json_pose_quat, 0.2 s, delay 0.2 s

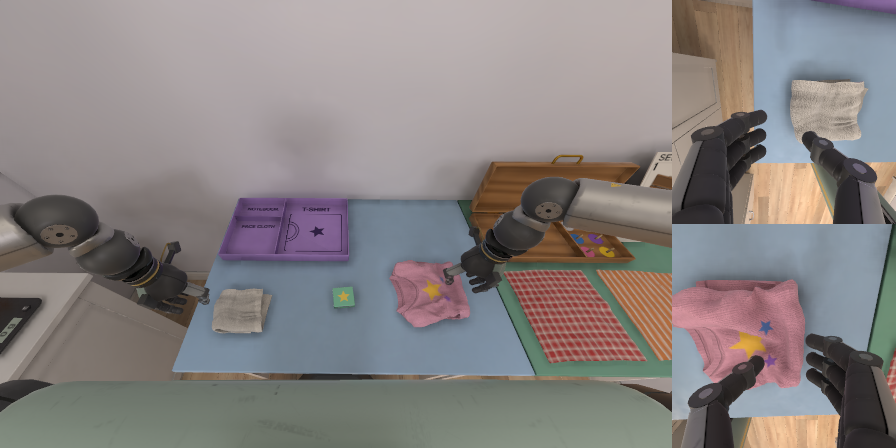R 386 -345 863, 0 2 -100, -2 -100 -2, 48, tips 0 -32 144, 23 33 146, 0 33 146, -23 33 146. L 325 358 885, 0 -9 -100, -1 -100 9, 41, tips 0 30 145, 23 -28 147, 0 -28 146, -23 -28 146. Base. Head 0 52. Camera 129 0 1441, 62 0 -79, 0 -100 0
{"right": {"position": [0.386, -0.345, 0.863], "rotation": [0.012, -1.000, 0.008, 0.000], "gripper": 0.048, "thumb": [0.000, -0.032, 0.144], "index": [0.023, 0.033, 0.146], "middle": [0.000, 0.033, 0.146], "ring": [-0.023, 0.033, 0.146]}, "left": {"position": [0.325, 0.358, 0.885], "rotation": [0.046, 0.999, -0.003, 0.000], "gripper": 0.041, "thumb": [0.000, 0.030, 0.145], "index": [0.023, -0.028, 0.147], "middle": [0.000, -0.028, 0.146], "ring": [-0.023, -0.028, 0.146]}, "base": [0.000, 0.000, 0.000], "head": [-0.002, 0.901]}

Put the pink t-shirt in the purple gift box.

{"right": {"position": [0.379, -0.360, 0.840], "rotation": [0.022, -1.000, 0.007, -0.003], "gripper": 0.049, "thumb": [0.000, -0.034, 0.145]}, "left": {"position": [0.326, 0.359, 0.885], "rotation": [0.045, 0.999, -0.003, 0.000], "gripper": 0.040}}
